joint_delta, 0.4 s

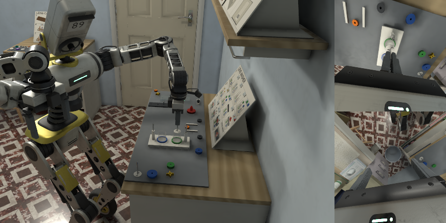R joints -3 115 36 124 -50 100 -133, 277 -292 1080, 0 0 -100, 0 100 0, 110. L joints 106 42 -110 97 -80 80 76, 467 195 891, 0 0 -100, 41 -91 0, 4. Torso joints 337. Base. Camera 922 -746 1539, -41 76 -50, 87 49 2

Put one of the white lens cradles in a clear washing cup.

L496501498502496497501496 B500500500
